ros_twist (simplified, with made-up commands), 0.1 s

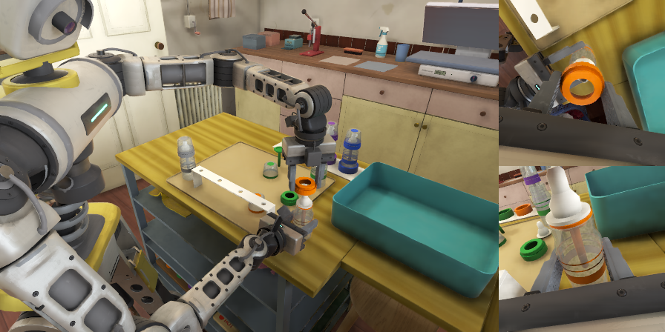R 509 103 55, 71 67 -19, 69 -73 0, 50. L 503 101 169, 0 0 -100, 100 8 0, 54. Base. Camera 337 -503 603, 4 85 -53, 100 -6 -2

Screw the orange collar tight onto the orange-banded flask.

right_twist: {linear: {x: 0.000, y: 0.000, z: 0.000}, angular: {x: 0.00, y: 0.00, z: 0.00}}
right_gripper: {position: 0.040}
left_twist: {linear: {x: 0.001, y: -0.005, z: -0.101}, angular: {x: 0.00, y: 0.00, z: 0.00}}
left_gripper: {position: 0.045}
cmd_vel: {linear: {x: 0.000, y: 0.000}, angular: {z: 0.00}}
